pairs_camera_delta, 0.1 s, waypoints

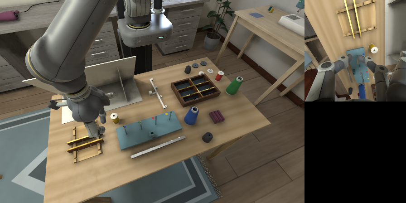R -186 82 505, 3 59 81, -6 -80 59, 13, tips 0 -19 176, 30 125 157, 0 17 178, -30 125 157. Camera 1418, 0 -58 -81

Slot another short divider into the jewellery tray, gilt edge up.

position x=-30 y=+11 z=-7 rotation rx=+0.8 ry=-3.0 rz=-2.5 grip=-1 thumb thumb_x=+0 thumb_y=+1 thumb_z=+0 index index_x=+0 index_y=+0 index_z=+0 middle middle_x=+0 middle_y=-1 middle_z=+0 ring ring_x=+0 ring_y=+0 ring_z=+0
